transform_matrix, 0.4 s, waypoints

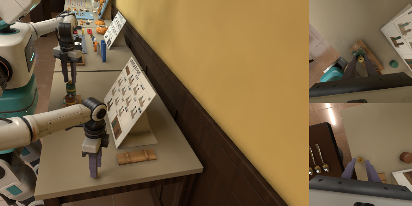R 362 -402 43, 0 0 -100, 36 93 0, 40. L 284 127 145, 0 0 -100, 84 -54 0, 33. Base. Camera 320 -1003 693, 31 80 -51, 95 -30 11
right matrix: -0.934 0.357 -0.002 0.362 0.357 0.934 -0.002 -0.402 0.001 -0.002 -1.000 0.043; gripper: 0.040
left matrix: 0.538 0.843 -0.001 0.284 0.843 -0.538 0.002 0.127 0.001 -0.002 -1.000 0.145; gripper: 0.033
base: 0.000 0.000 0.000

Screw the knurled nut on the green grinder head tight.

left matrix: -0.361 0.933 -0.003 0.284 0.933 0.361 0.001 0.127 0.002 -0.002 -1.000 0.146
